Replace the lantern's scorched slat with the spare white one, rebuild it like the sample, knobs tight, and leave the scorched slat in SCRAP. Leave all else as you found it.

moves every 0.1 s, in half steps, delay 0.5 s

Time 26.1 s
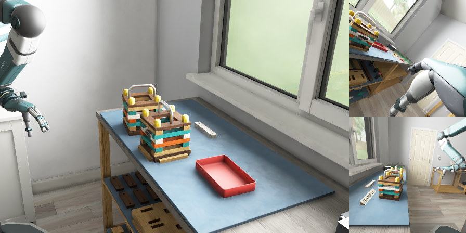C523 R383640543541588476571453447096t515488623i521606624m504606625e391544533

hold
Rm500498500
Ri498500500m500481499
Ri496500500m500456485
Ri495500500m501444462
Rm502458456
Ri498500500m502481468
Rm501496486
Rm501499493
Rt500501500i499499500m500500495
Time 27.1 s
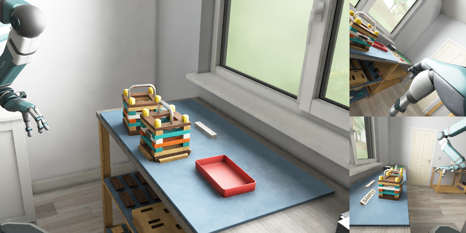C523 R383640543541588476571453447086t515488623i518605624m504573618e391544533

R509496491499500503500t500511501i499489501
R522488474498500505500t500514501
R539480454498502508500t500515501i500486501
R551472435496502514500t500513500i500487500
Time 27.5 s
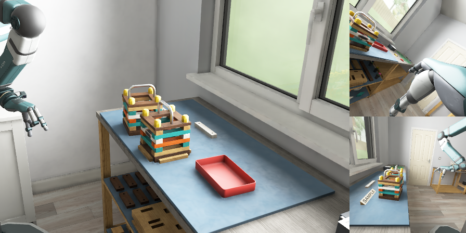C523 R383640543541588476571453447072t515488623i516605624m506544578e391544533

R557462425495502516500t500513500i500487500
R552454421495502516500t500513500i500489500
R545446420497502515500t500512500i500488500
R541438421497502515500t500510500i500493500
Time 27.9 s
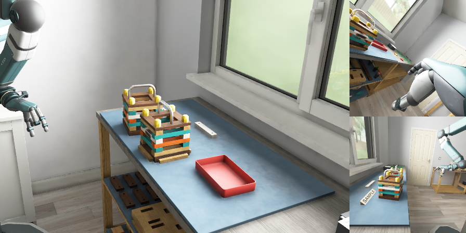C523 R387638540539589476572454448055t515499624i515595625m506544574e392539532

R533432423498502517500t500503500i500495500
R524426427498502517500t500502500i500496500
R515418432498500517500t500499500i500498500
R509414438498500517500t501512498i502487498m500500499
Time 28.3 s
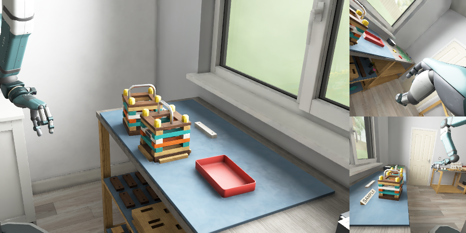C523 R398630523528592472576461448032t515514624i515579625m506544574e389515527

R501410443499500514500t500501500i500499500m500500501
R493406449499502514500t501511498i501489498m500500499
R485404456500500516500t499496501i499505501m500500501
R479404461500500516500
